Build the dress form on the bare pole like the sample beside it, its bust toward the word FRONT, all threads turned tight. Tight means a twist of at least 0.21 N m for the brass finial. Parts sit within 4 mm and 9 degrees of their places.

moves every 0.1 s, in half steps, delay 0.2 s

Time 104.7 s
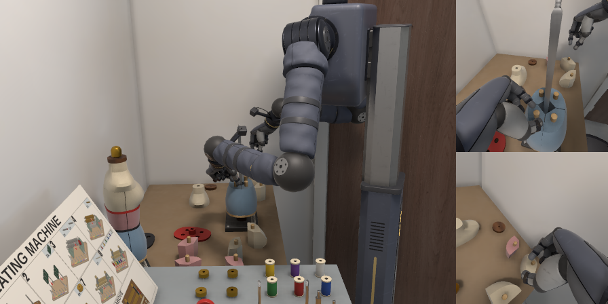C517 R522626661482598490457502590011t515528624i515565625m506544574r490540566l478539559e620588663 L500625589547584528551501414010t515471624i515435625m506457572r490459564l478460558e533584488

Lm500499502r500501501
Lr500501501
L498498498
L487486492500498500500
L474474486500494500500e497494496
L468480486500482500500e509498495
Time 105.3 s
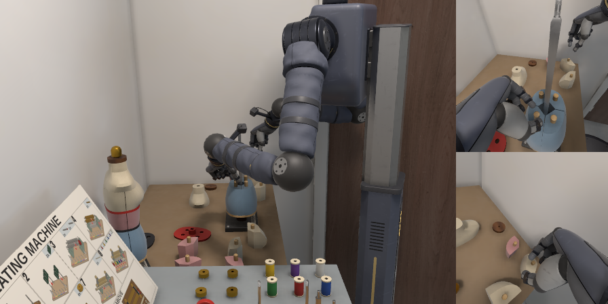C517 R522626661482598490457502590011t515528624i515565625m506544574r490540566l478539559e620588663 L500624589547584528551501414010t515471624i515435625m506456574r490460566l479461559e533583487

L470494486498472502500t500505500i500496500
L470502486498466502500t500509500i500492500
L467508488500462502500
L465512487498462502500i500495500
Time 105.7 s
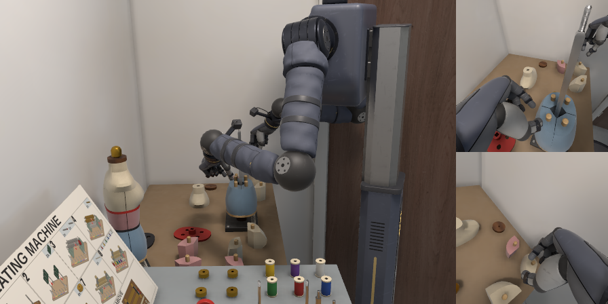C517 R522626661482598490457502590011t515528624i515565625m506544574r490540566l478539559e620588663 L493620586541584535564501423013t515473624i515433625m506456575r490460566l479461559e537583486

L467514488498462502500
L467514490498462502500
L467516490498462502500
L467514490498462502500
